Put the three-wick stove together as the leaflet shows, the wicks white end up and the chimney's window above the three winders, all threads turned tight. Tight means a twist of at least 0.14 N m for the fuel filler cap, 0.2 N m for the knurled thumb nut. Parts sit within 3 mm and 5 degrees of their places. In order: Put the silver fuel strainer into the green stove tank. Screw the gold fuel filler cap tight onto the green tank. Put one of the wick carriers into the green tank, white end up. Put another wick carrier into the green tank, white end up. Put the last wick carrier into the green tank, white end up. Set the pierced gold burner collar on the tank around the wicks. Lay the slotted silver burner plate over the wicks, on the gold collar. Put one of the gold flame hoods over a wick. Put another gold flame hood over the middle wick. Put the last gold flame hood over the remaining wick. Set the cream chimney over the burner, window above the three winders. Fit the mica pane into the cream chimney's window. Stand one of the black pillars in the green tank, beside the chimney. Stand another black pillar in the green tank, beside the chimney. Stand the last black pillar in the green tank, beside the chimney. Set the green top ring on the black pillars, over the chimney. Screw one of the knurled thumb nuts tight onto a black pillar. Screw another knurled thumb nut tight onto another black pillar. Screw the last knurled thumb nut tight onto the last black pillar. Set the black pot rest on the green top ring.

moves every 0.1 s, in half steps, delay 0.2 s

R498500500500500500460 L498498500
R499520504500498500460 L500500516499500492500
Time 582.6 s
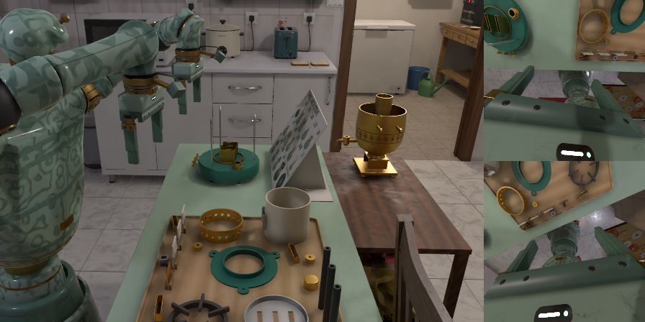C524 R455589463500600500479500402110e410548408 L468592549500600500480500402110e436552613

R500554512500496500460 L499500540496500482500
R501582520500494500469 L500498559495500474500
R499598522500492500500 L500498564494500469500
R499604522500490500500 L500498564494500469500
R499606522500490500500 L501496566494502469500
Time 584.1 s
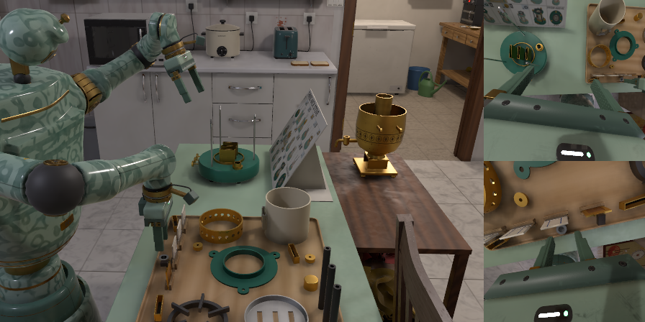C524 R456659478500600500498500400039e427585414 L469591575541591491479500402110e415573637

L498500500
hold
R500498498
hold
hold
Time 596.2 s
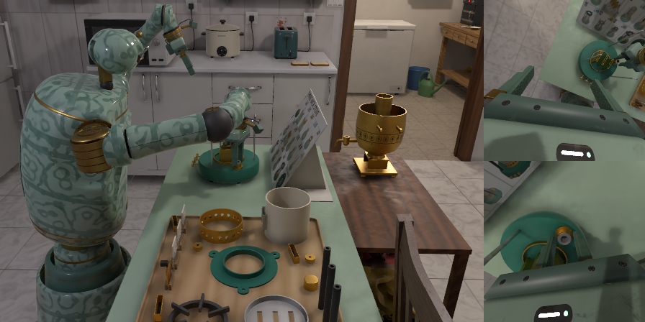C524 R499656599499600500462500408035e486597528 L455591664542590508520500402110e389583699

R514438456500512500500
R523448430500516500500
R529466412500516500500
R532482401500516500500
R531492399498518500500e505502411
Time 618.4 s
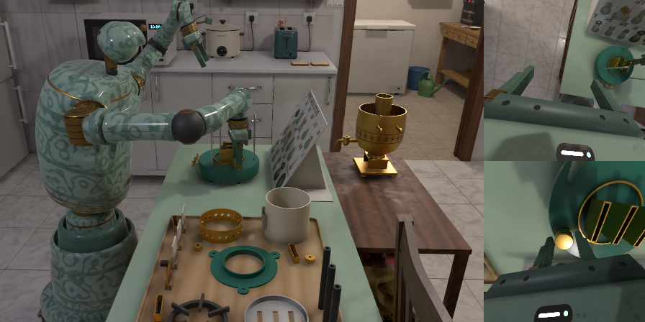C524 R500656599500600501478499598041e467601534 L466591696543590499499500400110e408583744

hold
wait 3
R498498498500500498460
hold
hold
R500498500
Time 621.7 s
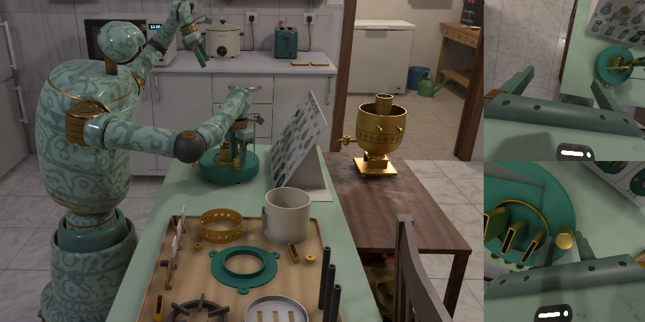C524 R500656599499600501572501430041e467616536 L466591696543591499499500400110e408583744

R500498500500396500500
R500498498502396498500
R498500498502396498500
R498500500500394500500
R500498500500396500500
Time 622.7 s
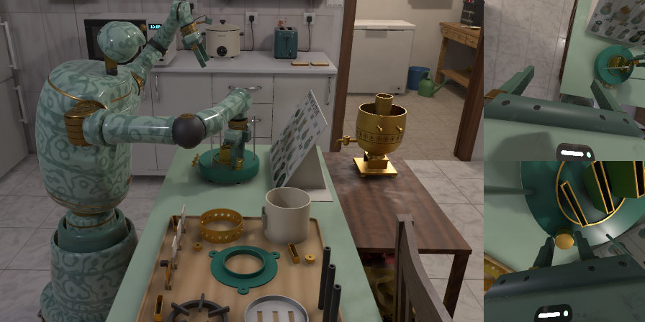C524 R500656599500600501543499590041e467604534 L466591696543590499499500400110e408583744

R498498498500440500500
R498498498500480500500
hold
hold
R500498500500500500460
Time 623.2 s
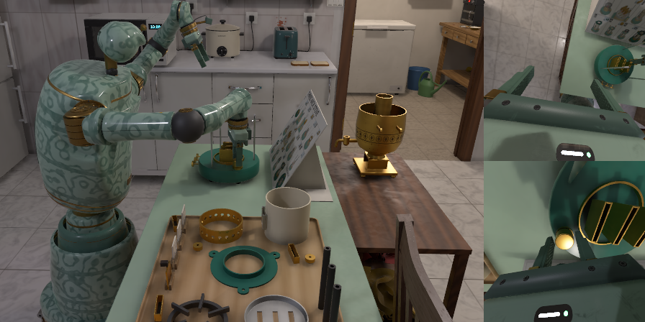C524 R500656599499600501478499597041e467600534 L466591696543591499499500400110e408583744

hold
hold
hold
R498500500500524500500e500514498
R498500500500566500500
R498500500500596500500
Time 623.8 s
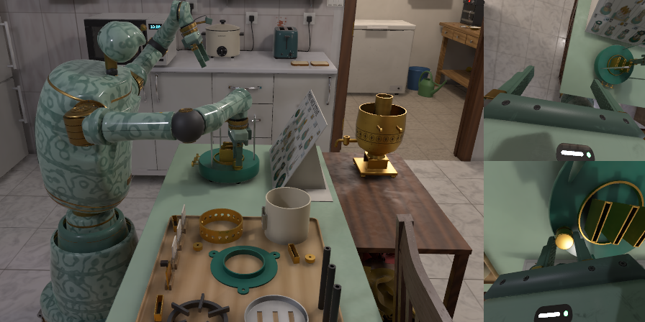C524 R500656599499600501480499598033e467600534 L466591696543590499499500400110e408583744

R498500500500606500500
R498500500500604502500
R498500500500604502500
R498500500500606502500
R498500500500606502500
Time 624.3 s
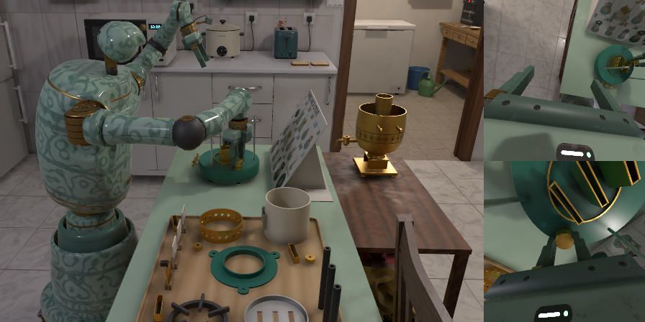C524 R500656599499600501564500576033e467605534 L466591696543591499499500400110e408583744

R498498500500606502500
R498498500500604502500
R498498500500604502500
R498498500500604502500
R498498500500606502500e499530508
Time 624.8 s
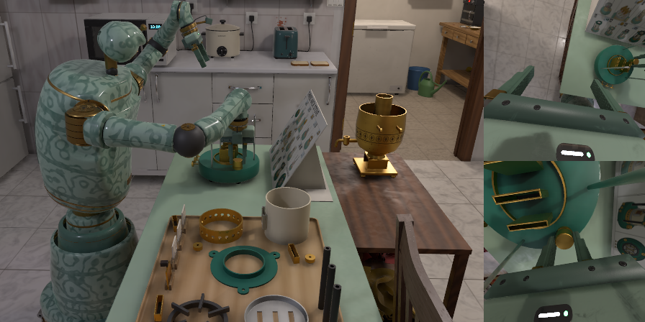C524 R500656599500600501599500487033e467611534 L466591696543591499499500400110e408583744

R498498500500606502500
R498498500502580502500
R498498500502538502500
hold
hold
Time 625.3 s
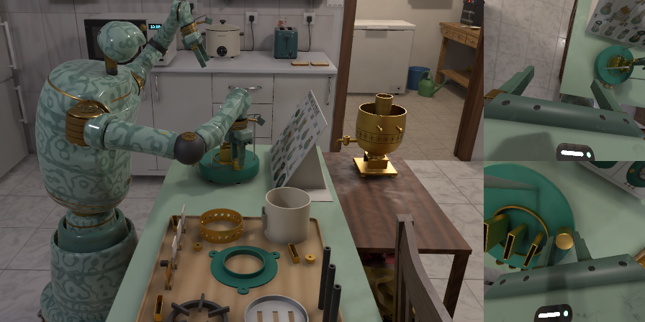C524 R500656599500600501558501418033e467617536 L466591696543591499499500400110e408583744

R498498500502500502510
R498498500502500502508
hold
hold
R498500500500492500500
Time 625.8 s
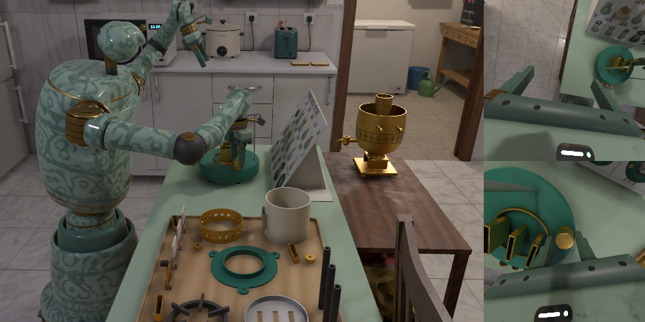C524 R500656599499600501554502416041e467618536 L466591696543590499499500400110e408583744

R498500500500456500500
R500498500500418500500
R500498498500402498500
R498498498500400498500
R498498500500400500500
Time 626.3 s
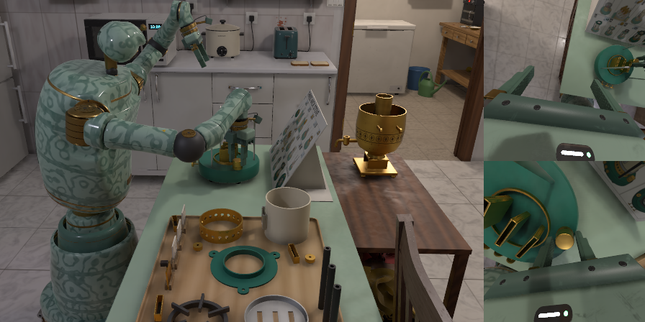C524 R500656599499600501584501445041e467615536 L466591696543591499499500400110e408583744

R500498500502398500500
R500498500502398500500
R498500498500398498500
R498498500500398498500
R500498500500398500500
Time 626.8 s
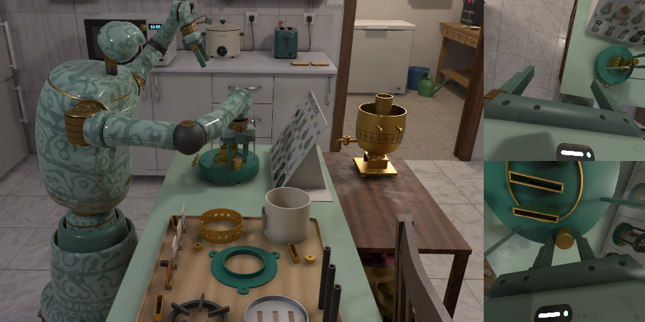C524 R500656599499600501593500537041e467609534 L466591696543591499499500400110e408583744

R500498500500400500500
R498498500502400500500e500488498
R498498500502398500500
R500498498502406498500
R500498498500442498500
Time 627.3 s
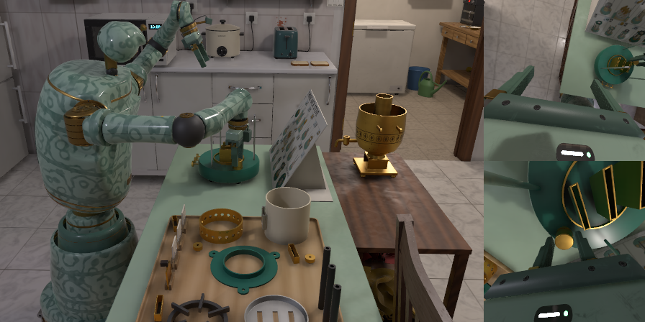C524 R500656599499600501532499595041e467603534 L466591696543590499499500400110e408583744

R498500500500478500500
hold
R500498500
R500498498500502500460
hold
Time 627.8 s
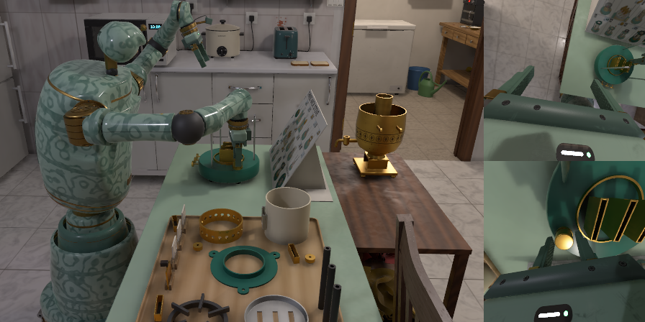C524 R500656599499600501486499599041e467601534 L466591696543590499499500400110e408583744

hold
hold
R498500500500508500500
R498500500500544500500
R498500500500580500500
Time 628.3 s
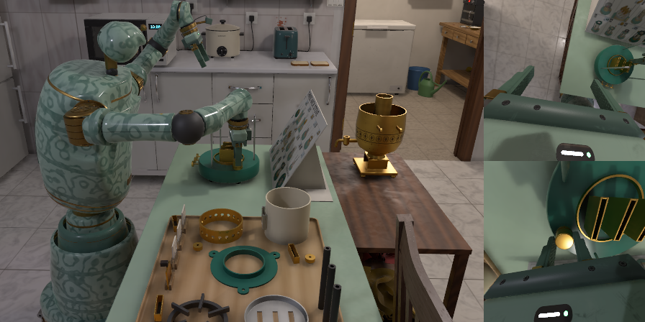C524 R500656599499600501487499599033e467601534 L466591696543590499499500400110e408583744

R498500500500598500500
R498500500498602502500
R498500500498602502500
R498500500500602502500
R498500500500602502500e501526504
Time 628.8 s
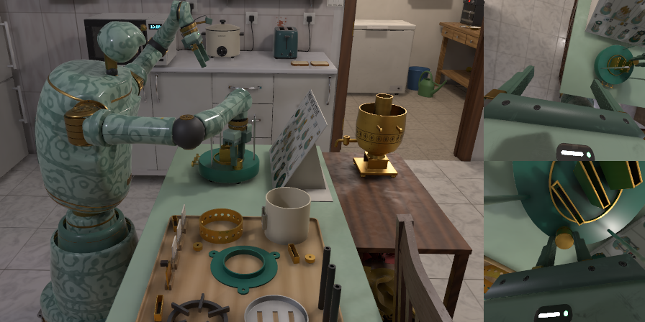C524 R500656599499600501561499579033e467604534 L466591696543591499499500400110e408583744

R498500500498602502500
R498500500498604502500
R498500500500604500500
R500500498500606500500
R498500498500606502500
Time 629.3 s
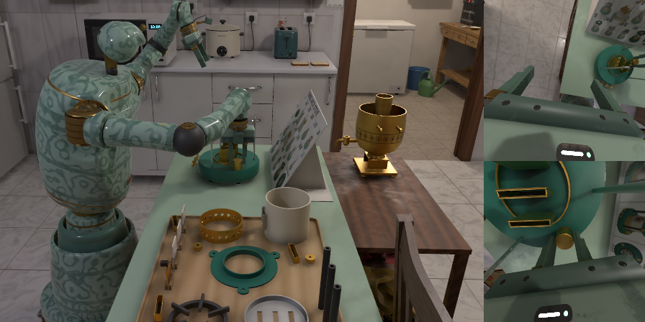C524 R500656599499600501600501496034e467610535 L466591696543591499499500400110e408583744

R498500500500604502500
R498500500500598502500
R498500500500562502500
R498500500500524502500
hold
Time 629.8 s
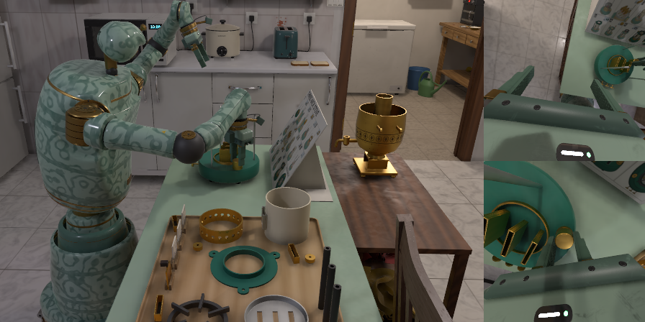C524 R500656599500600502558501419033e467616535 L466591696543591499499500400110e408583744

hold
R498500500500502500510
R498500500500502500508
hold
R500498500
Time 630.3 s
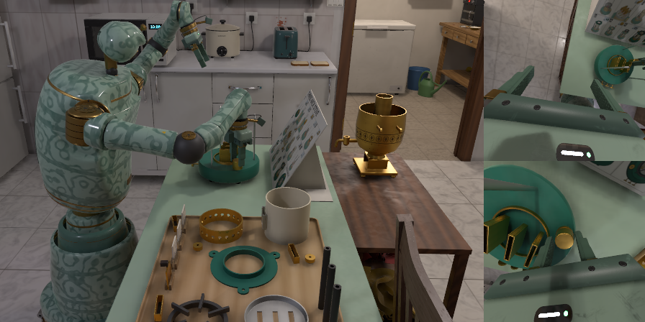C524 R500656599499600501555501416042e467617536 L466591696543590499499500400110e408583744

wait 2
R500486500
R498474498500498500500
R495468493500480500500
R492468483500458500500
R486476472500442500500
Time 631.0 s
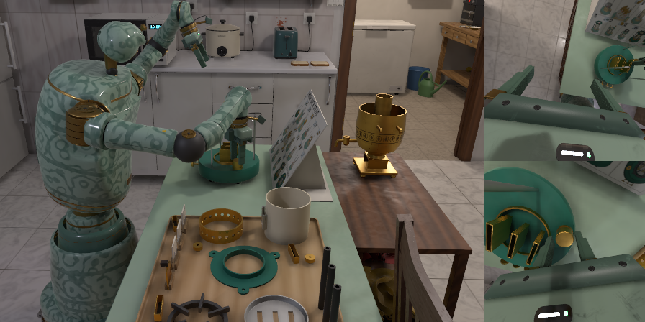C524 R500654599499600501555502416041e467615536 L466591696543590499499500400110e408583744

R483484462500434500500e491486461
R480490458500430500500
R480496456500430500500
R480498456498430500500
R480498458498430500500
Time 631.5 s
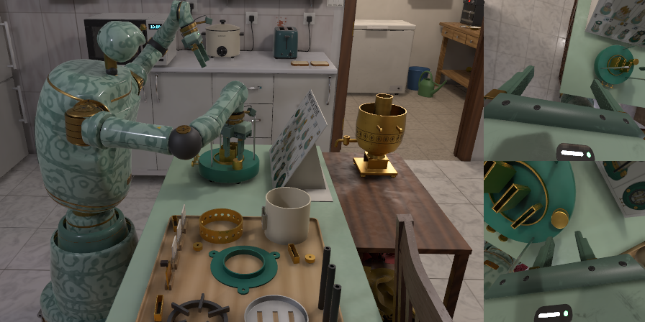C524 R496648591499600501590501456041e465609527 L466591696543591499499500400110e408583744

R480498458500430500500
R480500456500432500500
R480500456500432500500
R480500458500430500500
R480500456498430500500
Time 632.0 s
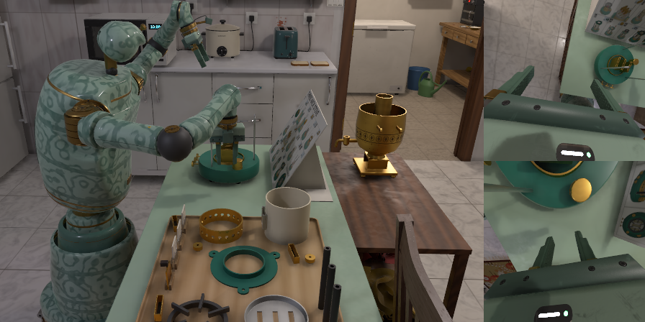C524 R491648579500600501598500521041e460605514 L466591696543591499499500400110e408583744

R480500456498430500500
R480502458500430500500
R480500458500432500500
R480500458500432500500
R480500458500430500500
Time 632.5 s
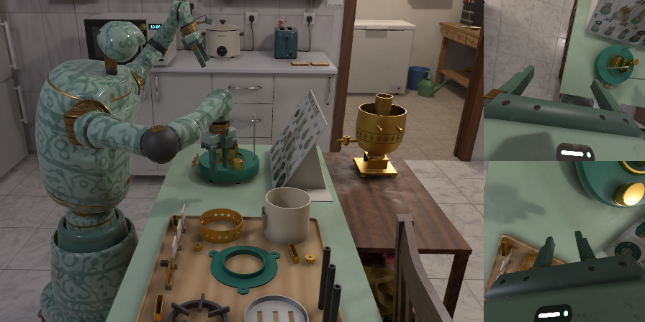C524 R486649568500600500564500577041e453602503 L466591696543590499499500400110e408583744

R480502458500430500500
R480502456498430500500
R480500456498430500500
R480500458500430502500
R480500458500432502500
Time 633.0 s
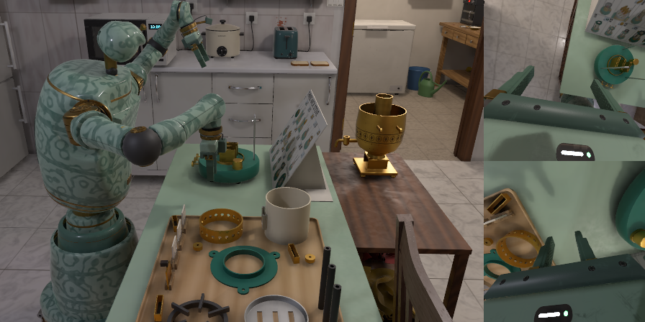C524 R481649556501600500503500600041e444599493 L466591696543590499499500400110e408583744

R480502458500430500500
R480502458500430500500
R480500458500430500500
R480500456500430500500
R480500456498430500500
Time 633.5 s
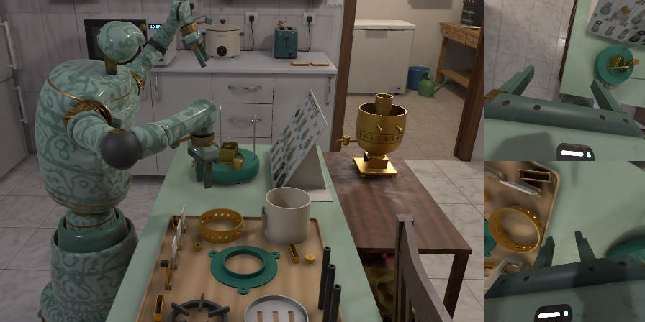C524 R475650544500600501441500581041e433598485 L466591696543590499499500400110e408583744

R480502458498430500500
R480502458500432500500
R478502454500436500500
R477500449500444500500
R475500447498468500500
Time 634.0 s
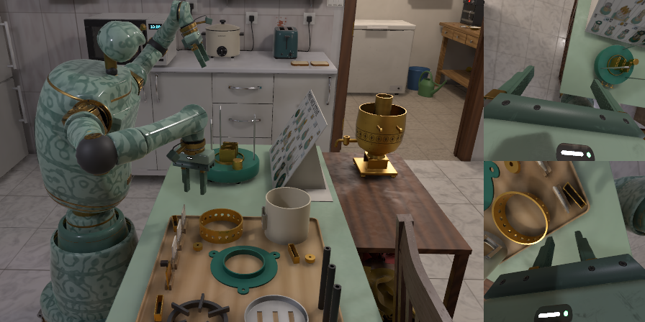C524 R470650533501600501404500528041e421598478 L466591696543591499499500400110e408583744

R477502450498490500500
R486502470
R494500489
hold
hold
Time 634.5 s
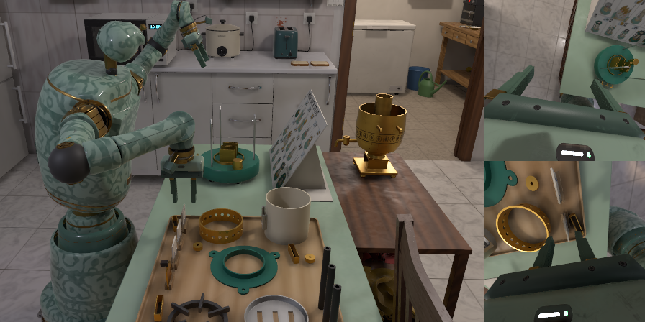C524 R465651520501600501400501502041e408602474 L466591696543590499499500400110e408583744

R494508501500500500479
R492518501
R494524501
R496526501
R498528500
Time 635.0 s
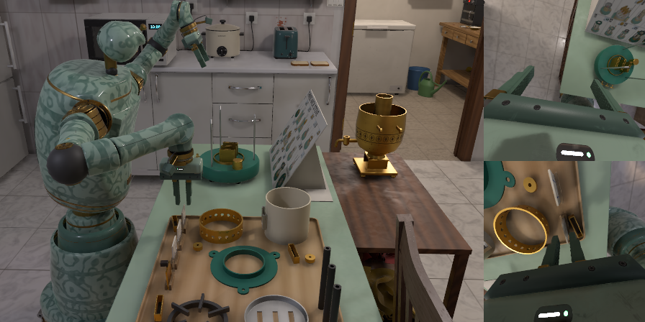C524 R464652520501600500400501502020e408602474 L466591696543590499499500400110e408583744

R500524500
R498514500
hold
hold
hold
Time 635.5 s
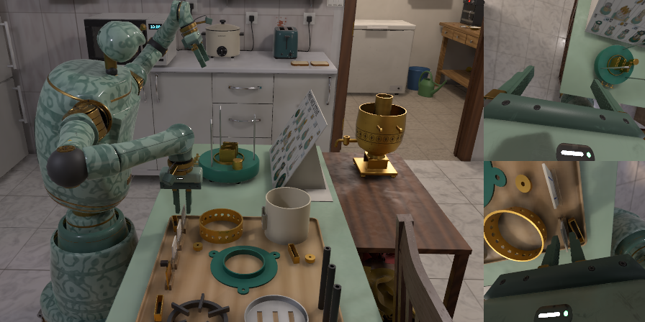C524 R464659520501600500400501502020e408604474 L466591696543590499499500400110e408583744

R500500500500500500480
hold
hold
hold
hold
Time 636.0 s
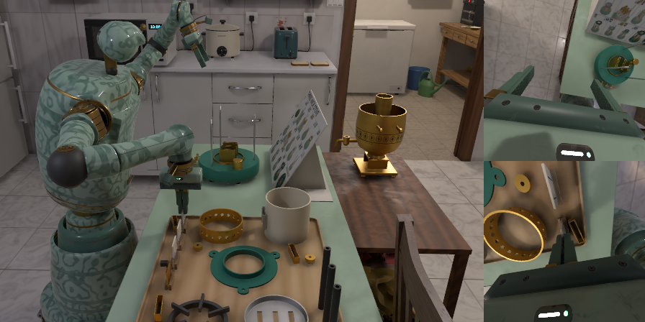C524 R464660520501600500400501502003e408604474 L466591696543590499499500400110e408583744

hold
R500486500
R500474500
R501466504500496500500
R505462509500492502500
R522460531500484500500
R538458558500474500500e570462523
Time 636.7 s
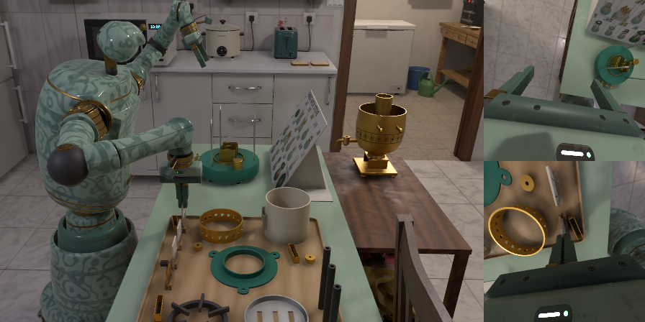C524 R464654521500600500400500500003e408603474 L466591696543590499499500400110e408583744

R548462574500466500500
R555466582500464500500
R555472584500464500500
R555476586502464500500
R552476588502464498500
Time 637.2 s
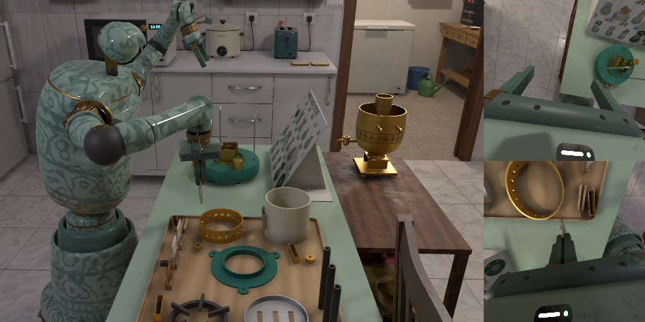C524 R474645536500600500403500476003e427594482 L466591696543590500499500400110e408583744

R548476591502464498500
R540476594502464500500
R537476596502464500500
R529476599502464498500
R521476600502464498500
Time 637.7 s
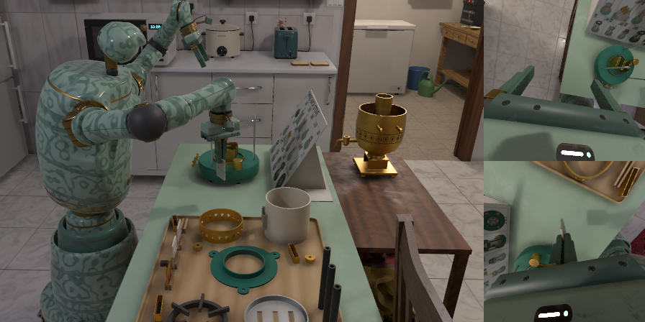C524 R488638560499600500417499445003e447586500 L466591696543590500499500400110e408583744

R513476603502464500500
R509476604502464500500
R503478604502464498500
R497478603502464498500
R495478603500464500500
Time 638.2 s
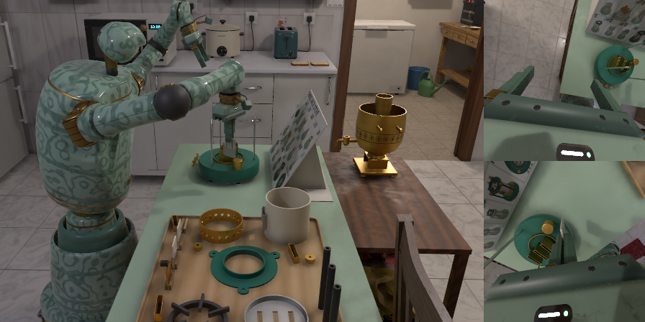C524 R493631588499600500440500420003e459580524 L466591696543590500499500400110e408583744

R495480603500464500500
R497488603502464500500
R497498599502466500500
R498516575502472498500
R498530547502478498500
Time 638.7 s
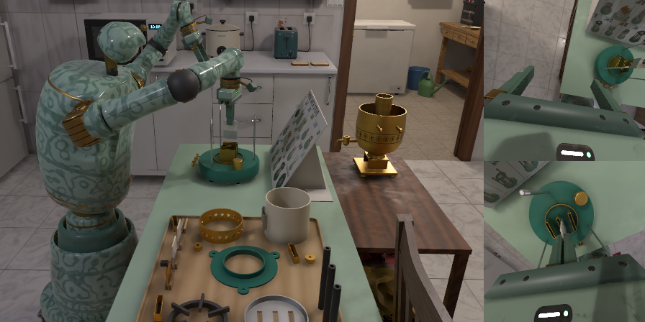C524 R493627616499600500471499404003e463576551 L466591696543590500499500400110e408583744

R499522520502488500500
R501506504502496500500
hold
hold
R500504498
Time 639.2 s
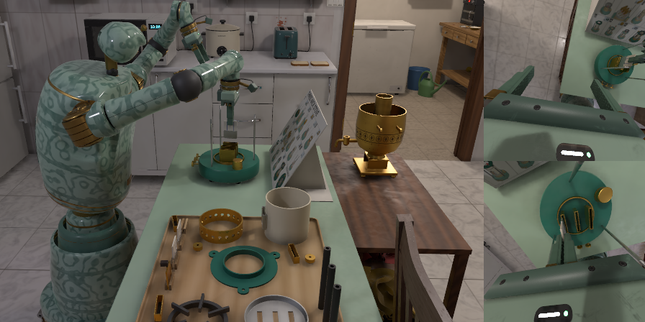C524 R492631628499600501487500401003e463579562 L466591696543591499499500400110e408583744

R500508498
R500512498500500502500
R498516500
R498518500
R500516500
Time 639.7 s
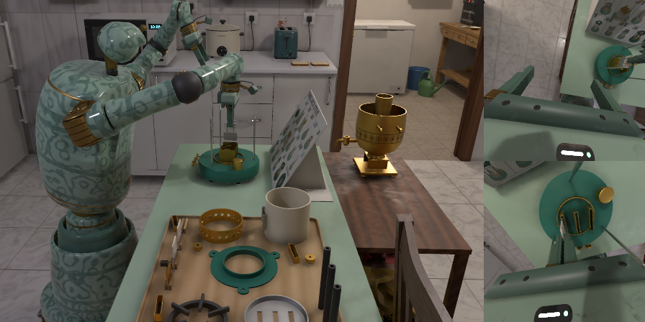C524 R492633628498600501487500401003e463580561 L466591696543590499499500400110e408583744

R500510498
hold
R498500500
hold
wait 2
R498524500
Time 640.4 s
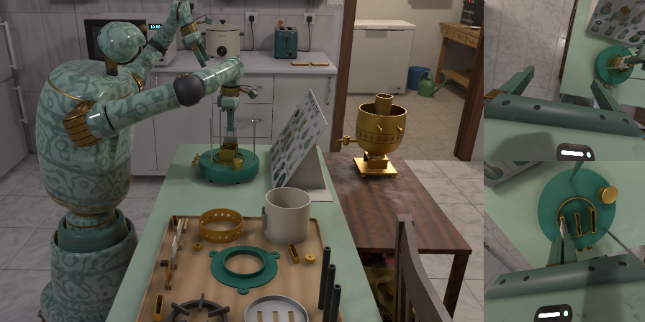C524 R492636628499600501487500401003e464582561 L466591696543590499499500400110e408583744

R498550500
R500554498
R498540498
R498522500
R498506500
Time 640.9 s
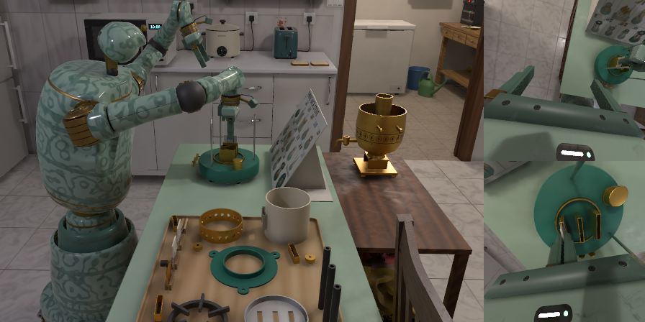C524 R492646628498600501487500401003e466587560 L466591696542591499499500400110e408583744

hold
hold
R500502500500500500514
hold
hold
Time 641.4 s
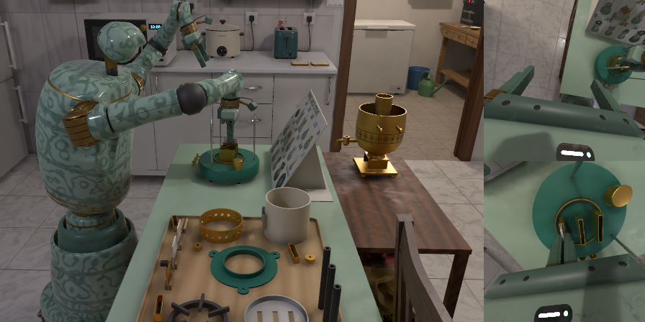C524 R492647628499600501487501401005e466588560 L466591696543590499499500400110e408583744

hold
hold
hold
hold
hold
